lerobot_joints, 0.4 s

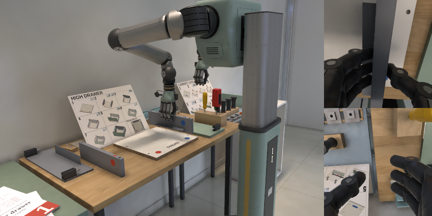R joints 118 65 -132 120 -70 2 50, 431 -363 240, 1 0 -100, 0 100 0, 36, tips 0 -27 145, 23 26 146, 0 26 146, -23 26 146. L joints 83 22 -114 122 -70 -20 -83, 340 83 122, 0 0 -100, 0 -100 0, 12, tips 0 17 144, 23 -12 146, 0 -12 146, -23 -12 146. Torso joints 850. Base. Camera -573 1147 521, 65 -72 -24, -75 -67 -4
{"right_j1.pos": 118.3, "right_j2.pos": 65.2, "right_j3.pos": -132.0, "right_j4.pos": 119.6, "right_j5.pos": -70.4, "right_j6.pos": 1.8, "right_j7.pos": 50.4, "right_grip.pos": 28, "right_thumb_x.pos": 0.0, "right_thumb_y.pos": -27.5, "right_thumb_z.pos": 144.9, "right_index_x.pos": 23.0, "right_index_y.pos": 26.0, "right_index_z.pos": 146.3, "right_middle_x.pos": 0.0, "right_middle_y.pos": 26.0, "right_middle_z.pos": 146.3, "right_ring_x.pos": -23.0, "right_ring_y.pos": 26.0, "right_ring_z.pos": 146.3, "left_j1.pos": 82.7, "left_j2.pos": 22.5, "left_j3.pos": -114.1, "left_j4.pos": 121.9, "left_j5.pos": -70.1, "left_j6.pos": -20.1, "left_j7.pos": -82.9, "left_grip.pos": 9, "left_thumb_x.pos": 0.0, "left_thumb_y.pos": 17.1, "left_thumb_z.pos": 144.3, "left_index_x.pos": 23.0, "left_index_y.pos": -12.5, "left_index_z.pos": 146.5, "left_middle_x.pos": 0.0, "left_middle_y.pos": -12.4, "left_middle_z.pos": 146.4, "left_ring_x.pos": -23.0, "left_ring_y.pos": -12.3, "left_ring_z.pos": 146.4, "t1.pos": 849.6, "forward.pos": 0.0, "left.pos": 0.0, "turn_left.pos": 0.0}

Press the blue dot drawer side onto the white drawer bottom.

{"right_j1.pos": 118.3, "right_j2.pos": 65.1, "right_j3.pos": -131.9, "right_j4.pos": 119.7, "right_j5.pos": -70.4, "right_j6.pos": 1.7, "right_j7.pos": 50.6, "right_grip.pos": 29, "right_thumb_x.pos": 0.0, "right_thumb_y.pos": -27.4, "right_thumb_z.pos": 145.1, "right_index_x.pos": 23.0, "right_index_y.pos": 26.3, "right_index_z.pos": 146.3, "right_middle_x.pos": 0.0, "right_middle_y.pos": 26.3, "right_middle_z.pos": 146.3, "right_ring_x.pos": -23.0, "right_ring_y.pos": 26.3, "right_ring_z.pos": 146.3, "left_j1.pos": 80.1, "left_j2.pos": 10.1, "left_j3.pos": -112.6, "left_j4.pos": 108.8, "left_j5.pos": -69.4, "left_j6.pos": -17.2, "left_j7.pos": -81.4, "left_grip.pos": 0, "left_thumb_x.pos": 0.0, "left_thumb_y.pos": -9.7, "left_thumb_z.pos": 130.3, "left_index_x.pos": 23.0, "left_index_y.pos": 2.6, "left_index_z.pos": 139.8, "left_middle_x.pos": 0.0, "left_middle_y.pos": 2.6, "left_middle_z.pos": 139.7, "left_ring_x.pos": -23.0, "left_ring_y.pos": 2.7, "left_ring_z.pos": 139.7, "t1.pos": 850.0, "forward.pos": 0.0, "left.pos": 0.0, "turn_left.pos": 0.0}
